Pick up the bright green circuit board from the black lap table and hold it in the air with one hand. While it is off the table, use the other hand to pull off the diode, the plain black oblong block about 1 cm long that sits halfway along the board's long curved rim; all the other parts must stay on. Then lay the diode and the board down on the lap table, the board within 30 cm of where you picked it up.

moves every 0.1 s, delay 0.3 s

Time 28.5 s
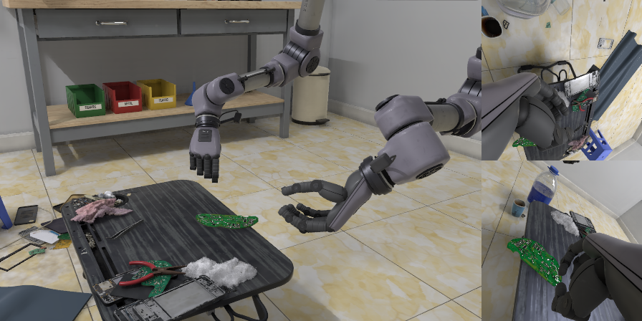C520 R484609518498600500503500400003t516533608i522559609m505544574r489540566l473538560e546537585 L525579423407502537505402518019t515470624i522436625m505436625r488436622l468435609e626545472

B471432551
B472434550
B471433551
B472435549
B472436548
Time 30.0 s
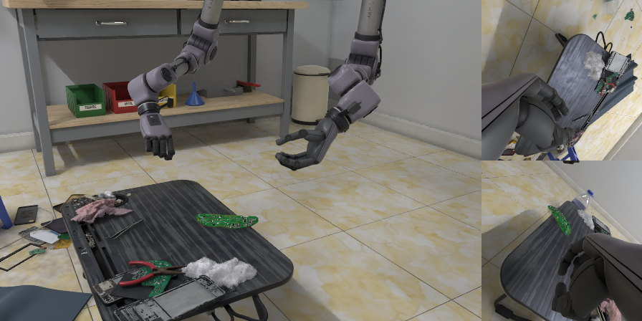C520 R446609557498600499550500413003t516533608i522559609m505544574r489540566l473538560e468537645 L527579492401502488496402518019t515470624i522436625m505436625r488436622l468435609e592545585

B495490507
hold
hold
hold
hold
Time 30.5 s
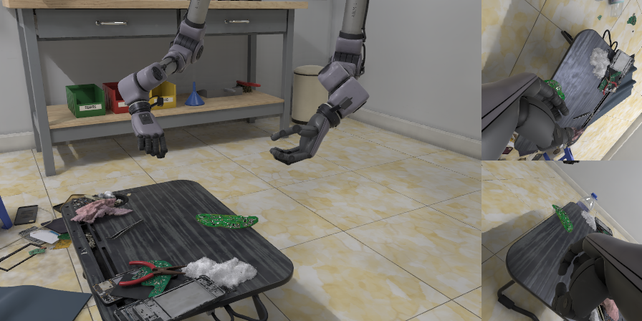C520 R440609560499600499556500417003t516533608i522559609m505544574r489540566l473538560e457537649 L525579501402502482495402518019t515470624i522436625m505436625r488436622l468435609e585545596

hold
R504499492500499500500 L499509501
R511499481500497500500 L500518501
R519499467500495499500 L502527499
R523499458499493499500 L502535499
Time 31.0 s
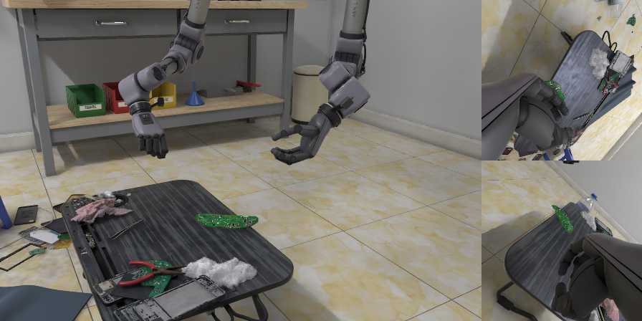C520 R440609560499600499556500417003t516533608i522559609m505544574r489540566l473538560e457537649 L525579501402502482495402518019t515470624i522436625m505436625r488436622l468435609e585545596

R526498453499492499500 L502543500
R527498450500492499500 L500550502
R528498449500492499500 L501550502
R529497448499492499500 L501551501
R529497449499492499500 L501550500500499499500
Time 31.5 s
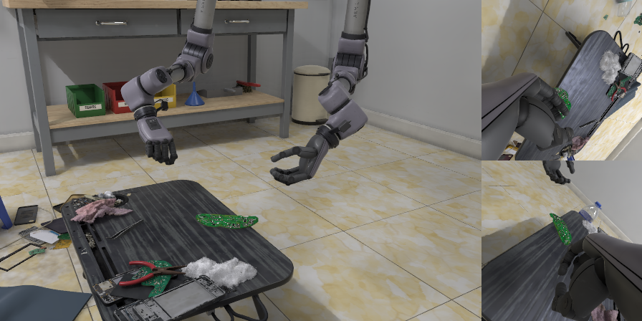C520 R450609542500600497564498423003t516533608i522559609m505544574r489540566l473538560e468545630 L525595501402502482495402518019t515470624i522436625m505436625r488436622l468435609e587546593

R528498449500492499500 L498548501
R526498452500492499500 L489537500
R524497456499493499500 L479526497
R519497464499494500500 L474513495
R515499472499496500500 L475505497
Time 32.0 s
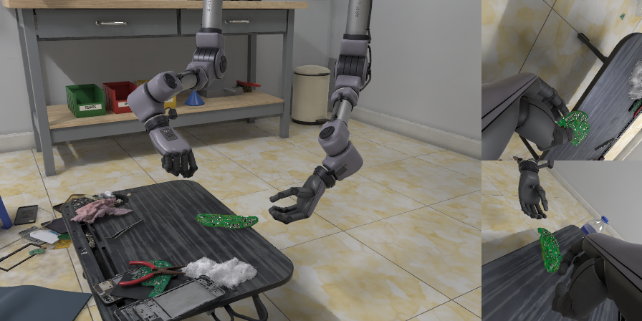C520 R466608515503600497575496433003t516533608i522559609m505544574r489540566l473538560e479544600 L525622502402501481495402519019t515470624i522436625m505436625r488436622l468435609e585547581

R511500480499497500500 L482501499501500499500
R509500487500498499500 L487500499
R505499493
L498500499
hold
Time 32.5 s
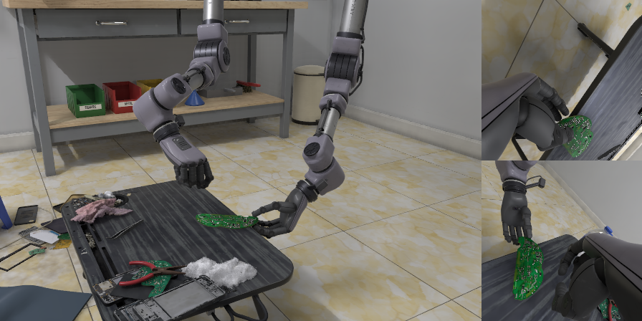C520 R476607496504600497581495442003t516533608i522559609m505544574r489540566l473538560e482537580 L514629500402502481495402518019t515470624i522436625m505436625r488436622l468435609e576545570

hold
Lt500498500i500502500m500502500r500502500l500502500
Lt500495500i500505500m500505500r500505500l501505500
Lt500495500i499505500r500505500
Lt500495500i499506500m500505500r500505500l501505500
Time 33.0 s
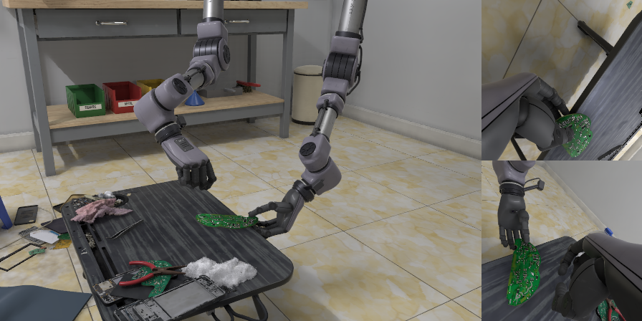C520 R477607495505600497581494442003t516533608i522559609m505544574r489540566l473538560e482536578 L512629500402502481494402518019t515470624i522436625m505436625r488436622l468435609e575545570

Lt500495500i499506500m500505500r500505500l501505500
Lt500495500i499506500m500505500r500506500l501505500
Lt500495500i499506500m500505500r501506500l501505500
Lt500495500i500502500m500505500r500505500l501504500
Lt501489496i499507497m500502499r500505500l501505500
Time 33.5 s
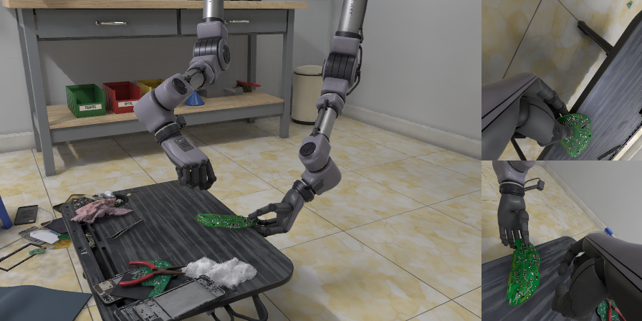C520 R477607495505600497581494442003t516533608i522559609m505544574r489540566l473538560e482536578 L512629499402502481494402518005t515464625i521443626m505443625r488442622l470442609e575545570

Lt503477490i499513494m500504497
L500499500t504469483i499518491m500507495
L500495500t504471484r500506497
L499489499t504471485i498521490m500509495r501508496l500502500
L496482498500502500500t504472486
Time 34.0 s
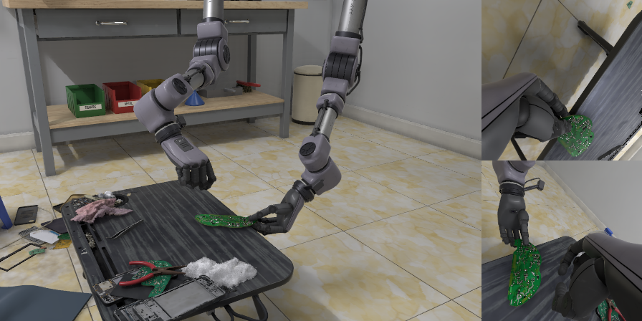C520 R477607495505600497581494442003t516533608i522559609m505544574r489540566l473538560e482536578 L512629500402502481494402518000t515459624i521446626m505447625r489449622l471449609e575545570

L493479497500505500500m500508496r500505498
L488480493500509501500
L485482491500511501500
L485484490499511500500
L487488492500509500500
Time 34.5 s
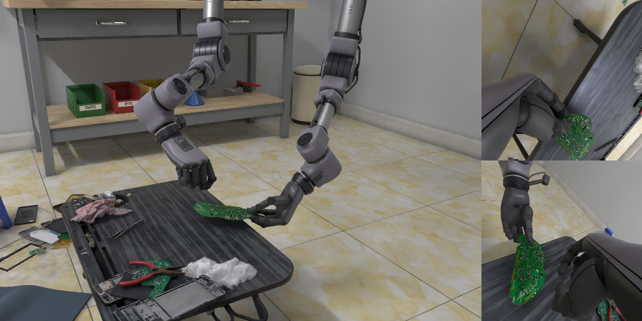C520 R477607495505600497581494442003t516533608i522559609m505544574r489540566l473538560e482536578 L511622499401503484495402518000t516458624i521446626m505448624r489452621l472452609e574545574

L490491496500507500500
L494494498500505500500
L497497499
hold
hold
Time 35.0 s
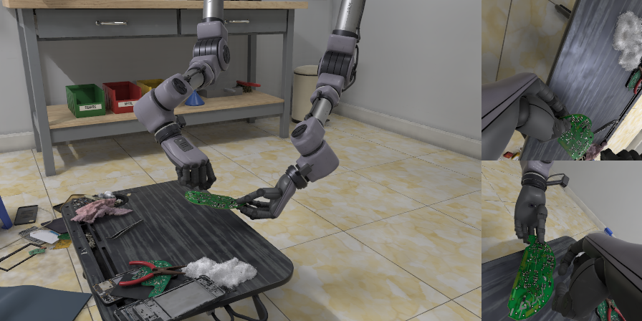C520 R477607495505600497581494442003t516533608i522559609m505544574r489540566l473538560e482536578 L504615496400502500498402518000t516458624i521446626m505448624r489451622l472452609e571544567

hold
R500504500500499501500
R501508500500499502500
R502511499500499503500
R502512499500499503500
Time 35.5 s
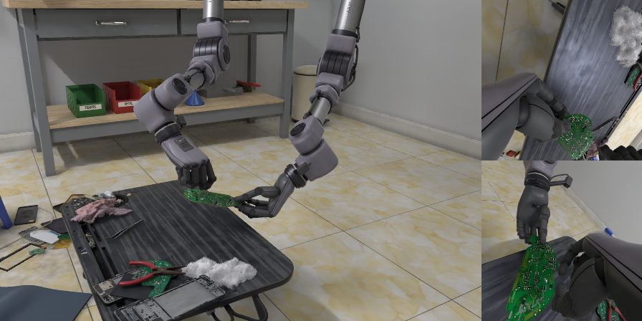C520 R477607495505600497581494442003t516533608i522559609m505544574r489540566l473538560e482536578 L503614495400502503498402519000t516458624i521446626m505448624r489451622l472452609e570543566

R500511499
R499509500
R499507500
R500505500
Lt503471485m500506497r500505498
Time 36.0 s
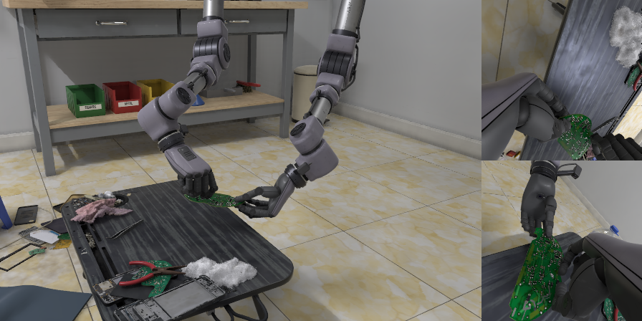C520 R477613494501600497582497443003t516533608i522559609m505544574r489540566l473538560e482535576 L503614495400502503498402519000t516458624i521446626m505448624r489451622l472452609e571543566

hold
R500500500
hold
Rt500502500i500499500
Rt500505500i500496500
Ri500496500
Rt500504500i500495500
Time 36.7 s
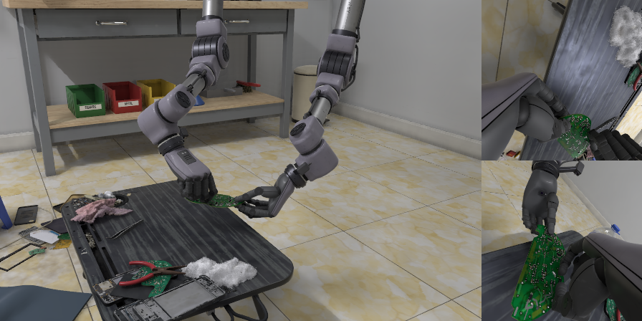C520 R477615494501600497582497444003t516533608i522559609m505544574r489540566l473538560e481535575 L503614495400502503498402519000t515458624i521446626m505448624r489451622l472452609e571543566

Rt500498500i500495500
Rt500499500i500499500
Rt501503498i500498498m500500499r500500499l500500499
Rt501507498i500496497m500500497r500500497l500500497
hold
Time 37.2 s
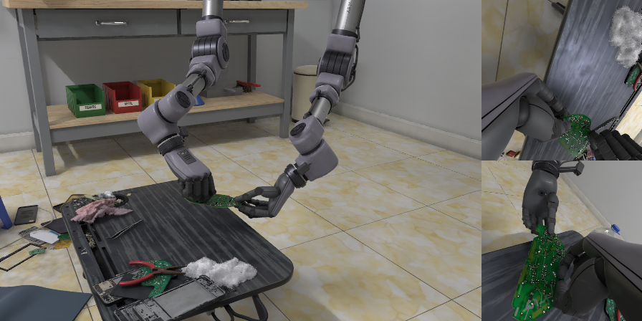C520 R477615494501600497582497444000t515536608i521553610m505544574r489540566l473538560e481535575 L503614495400502503498402519000t515458624i521446626m505448624r489451622l472452609e571543566

R500501500t501505498m500500497r500500497l500500497
Rm500500497r500500497l500500498
Rm500500497l500500498
Rm500500497r500500497l500500498
hold
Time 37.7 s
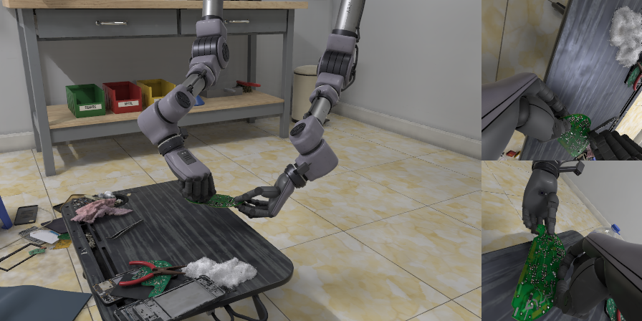C520 R477615495501600497582497444000t515538609i521554609m505544570r489540563l473538556e481535575 L503614495400502503498402519000t515458624i521446626m505448624r489451622l472452609e571543566

Rm500500497r500501497l500501498
hold
Rm500500497r500501498l500501498 Lt503472486i498522490m500506498r500506497
R500499500
R500498500m500501498r500501498l500501498
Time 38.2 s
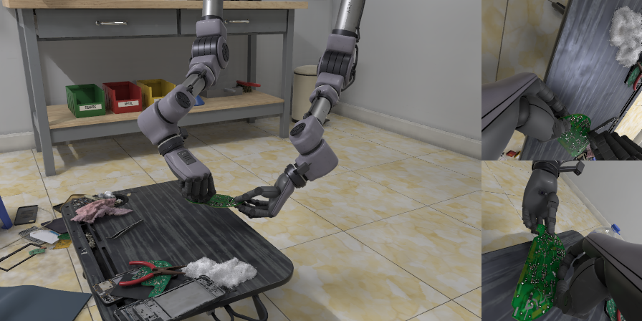C520 R477615494501600497582497443000t515537609i521554609m505544566r488541558l473538553e481535575 L503614495400502503498402519000t515458624i521446626m505448624r489451622l472452609e571543566

R500496500
R500494500
R501492500
R501492500
R500492500
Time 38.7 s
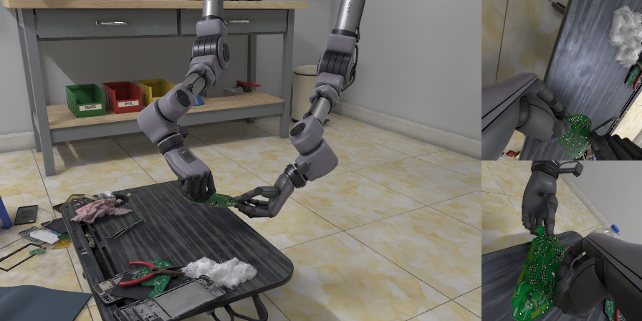C520 R477613494501600497582497444000t515537609i521554609m505545563r488542556l472539551e482535575 L503614495400502503498402519000t515458624i521447626m505448625r489452622l472452609e571543566

R500492499
R500495499501500500500
hold
hold
hold
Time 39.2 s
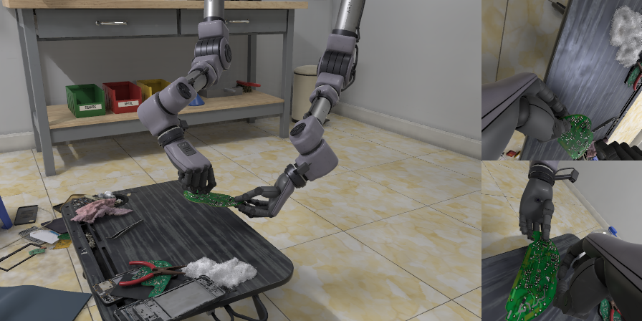C520 R477609494501600497582497443000t515537609i521554609m505545563r488542556l472540551e483536577 L503614495400502503498402519000t515458624i521446626m505448625r489452622l472452609e571543566

R500502508 L503503502500498500500
R500504516 L506506503500496500500
R501507527 L509509506500495500500
R502509534500500499500 L511511507500493499500
R502511538 L511512507500492499500
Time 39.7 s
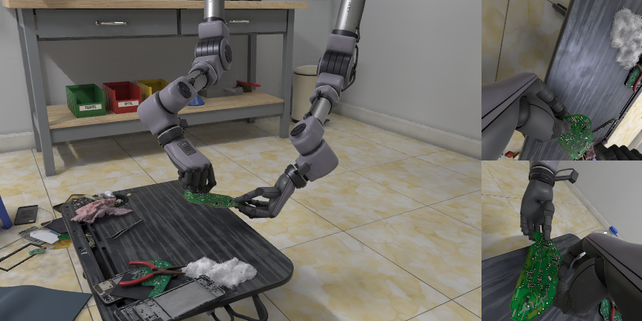C520 R477609496501600498582498443000t515537609i521554609m505545563r488542556l472540551e483536578 L504615495400502501498402519000t515458624i521446626m505448625r489452622l472452609e571544567

R501513538500499499500 L511513506500492499500
R500518531 L510513505500493500500
R500523523 L509513504500493500500
R500524513 L507513503500495499500
R500524507 L505512501500496499500
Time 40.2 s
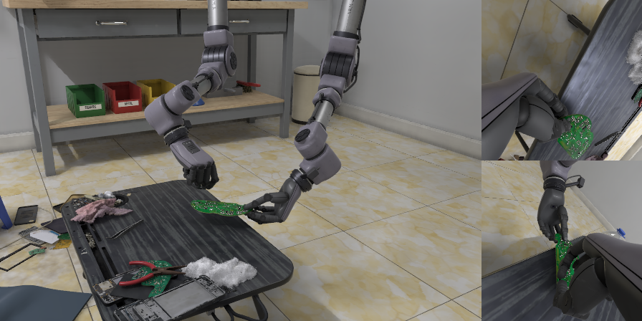C520 R478615515502600497583497444000t515537609i521554609m505545563r488542556l472540551e487543594 L510621498401504488494402518000t515458624i521446626m505448625r489452622l472452609e573545572

R500521502 L503510500
R500517500 L501508499
R500513499500500500500 L501507500
R500510499 L501505500
L500503500
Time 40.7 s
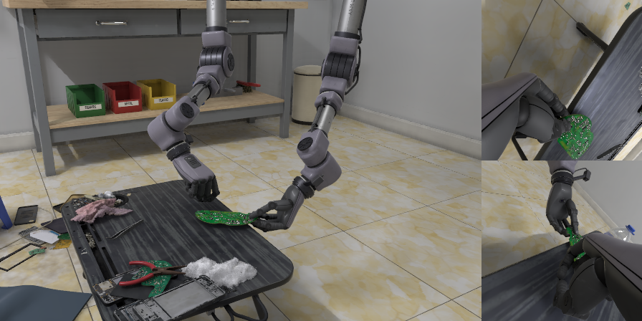C520 R478628520502600498583497444000t515537609i521554609m505545563r488542556l472540551e485544597 L512628499402504481492402518000t515458624i521446626m505448625r489452622l472452609e575545573

hold
hold
hold
Rt501503499i500498499 Lt501485494i499512495m500503498r500503499
Rt501500500i500499500 Lt500499500i500501500m500501500r500501500
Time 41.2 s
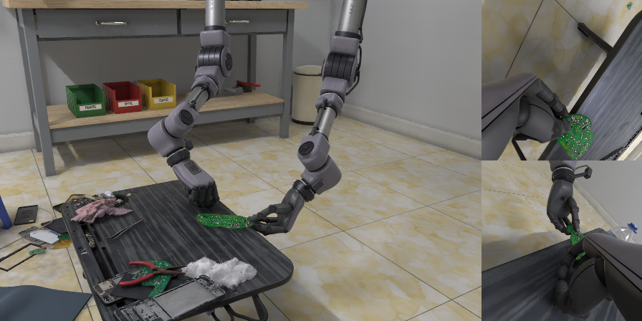C520 R478631520502600498583497444000t515537608i521554609m505545563r488542556l472540551e483543595 L513629499402504481492402518000t515458624i521446626m505448625r489452622l472452609e574545570

Rt500499500i500501500 Lt500501500i500499500m500499500r500499500l500499500
hold
Rt500498500i500502500 Lt500500499i500499500m500498500r500498500l500498500
Rt500498500i500502500 Li500499500r500498500l500498500
Rt500493501i501505500m500500501r500500501 Lt500504500i501494500m500495500r500495500l499496500
Rt500492501i501506500m500499505r500499505l500499504 Lt500509500i501491499m500491500r499494499l497486501
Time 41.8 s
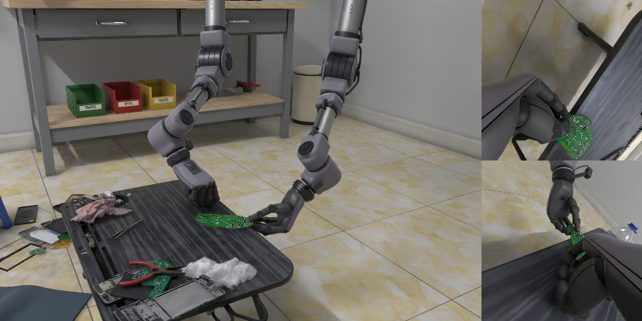C520 R478631520502600498583497444000t516537608i522554609m505545563r488542556l472540551e483543595 L513629499402504481492402518000t515461624i521445626m505447625r489451622l472451609e574545570

Rm500498507r500499505l500499505 Lt500510500i501490499m500491500r499488500l498490500
Rt499495500m500499508r500499505l500499506 Lt500506500i500495499r499490500l498489500
Rm500500506r500499505l500499505 Lt500502500i500499500l499495499
R500501501r500499505 Li500501500
R500498500m500500502 L502500501i500501500l500499500
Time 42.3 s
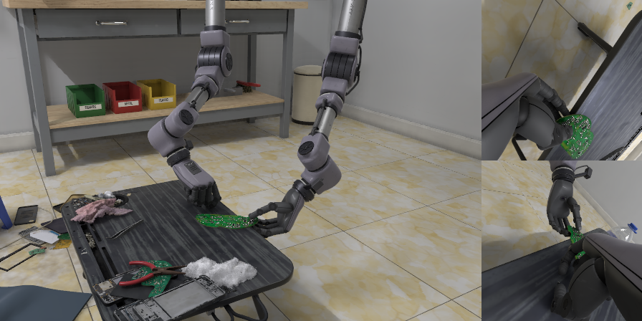C520 R478631520502600498583497444007t516530608i522561609m505544567r488541560l473539554e483543595 L513629499402504481492402518016t515469624i522436625m505439625r488443621l469440610e574545570

R500492500t500500501l500500501 L506500503
R499485500t500502500 L512500507
R499480501t500504500 L517500509
R497475502 L519499510503500501500
R493471503 L516495508507499503500
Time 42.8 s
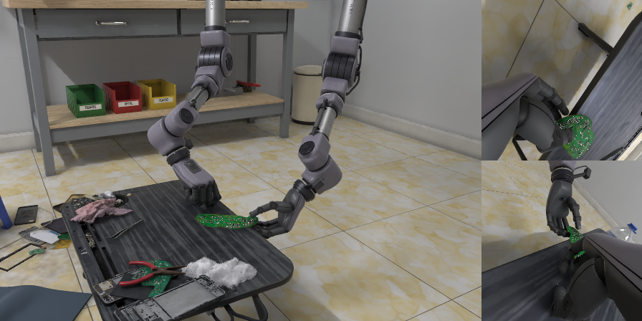C520 R478629520502600498583497444010t515527608i522562610m505543574r489540566l473538559e484543596 L514629500402504481492402518020t515471624i522436625m505436625r488436622l468435609e575545571

R490470504 L508492504510499505500
R488471503 L497491501512500506500
R487474503 L488492497510500505500
R488477503 L481495495
R490481503 L480499496
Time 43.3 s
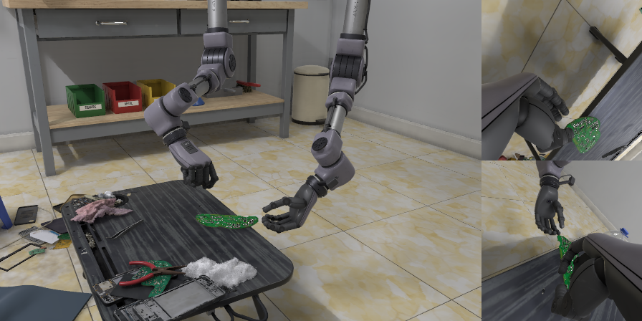C520 R476615521502600497583497444006t515531608i522562610m505543574r489540566l473538559e486545602 L522628504402502481496400509020t515471624i522436625m505436625r488436622l468435609e582546576

R492485503 L483500498
R495488502 L487500498
R497491502 L491500498
R498494501 L498500499
L509500502
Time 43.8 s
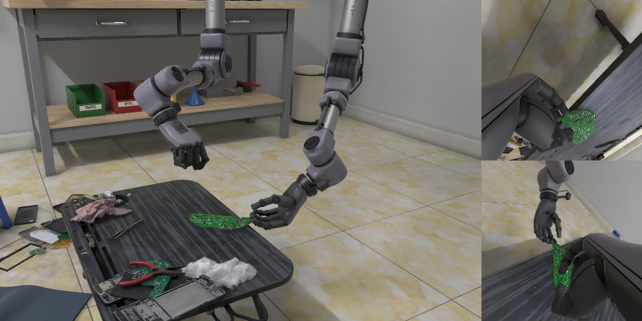C520 R470604523502600497583497444006t515531608i522562610m505543574r489540566l473538559e483545605 L514625502402500481500400500019t515471624i522436625m505436625r488436622l468435609e577545573

L519496504
L527490506
L530486506
L530483506
L525483505
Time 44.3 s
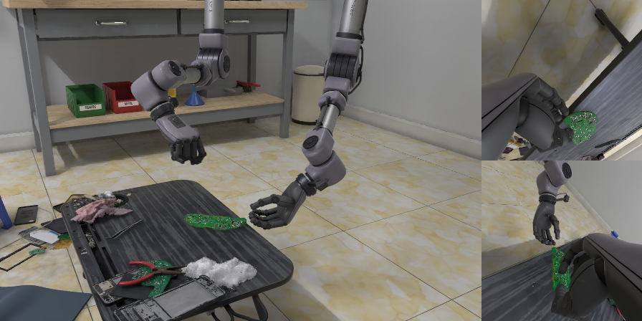C520 R468601523502600498583497444006t515531608i522562610m505543574r489540566l473538559e482546606 L514625502402500481500400500019t515471624i522436625m505436625r488436622l468435609e578546574

L520486504
L516489503
L512492502
L508495501
hold
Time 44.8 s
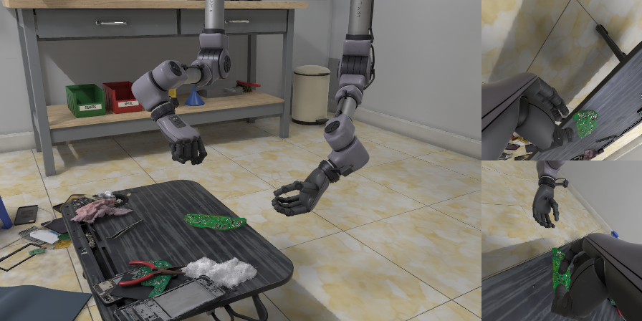C520 R469601523503600498583497444006t515531608i522562610m505543574r489540566l473538559e482546606 L529616505402500481500400500019t515471624i522436625m505436625r488436622l468435609e590547584

hold
hold
hold
hold
L501500499
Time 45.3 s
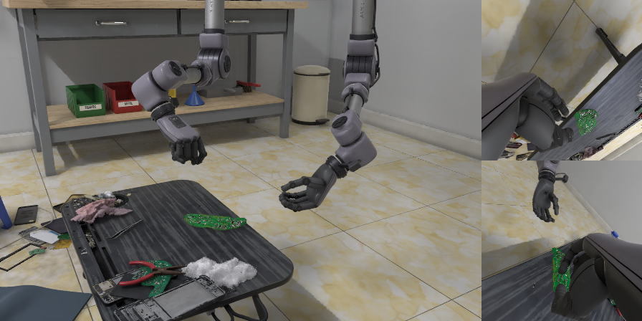C520 R469601523502600498583497444006t515531608i522562610m505543574r489540566l473538559e482546606 L532614506402500481500400500019t515471624i522436625m505436625r488436622l468435609e593546586

hold
hold
hold
hold
hold
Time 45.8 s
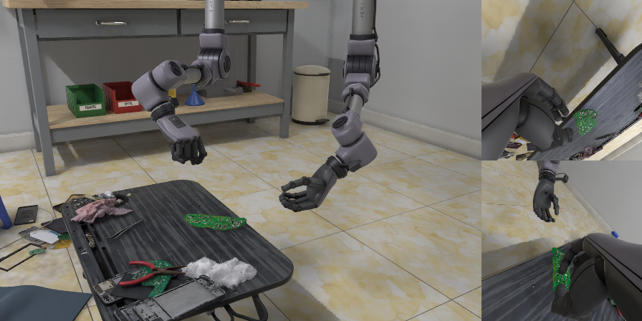C520 R469601523502600498583497444006t515531608i522562610m505543574r489540566l473538559e482546606 L533614506402500481500400500019t515471624i522436625m505436625r488436622l468435609e593546586

hold
hold
hold
hold
hold
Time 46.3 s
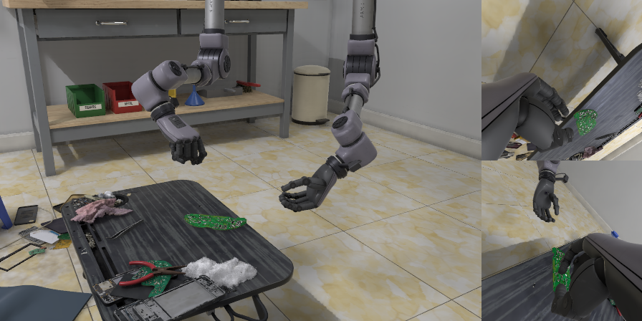C520 R469601523502600498583497444006t515531608i522562610m505543574r489540566l473538559e482546606 L533614506402500481500400500019t515471624i522436625m505436625r488436622l468435609e593546586

hold
hold
hold
hold
hold
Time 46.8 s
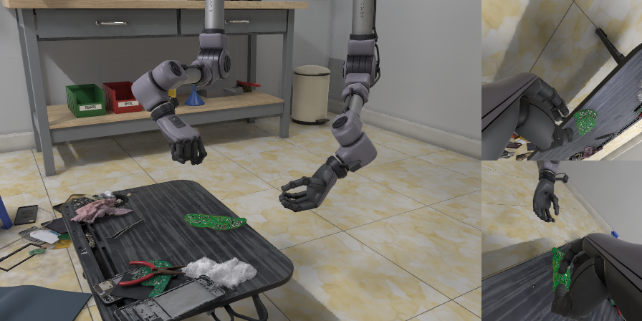C520 R469601523502600498583497444006t515531608i522562610m505543574r489540566l473538559e482546606 L533614506402500481500400500019t515471624i522436625m505436625r488436622l468435609e593546586

done
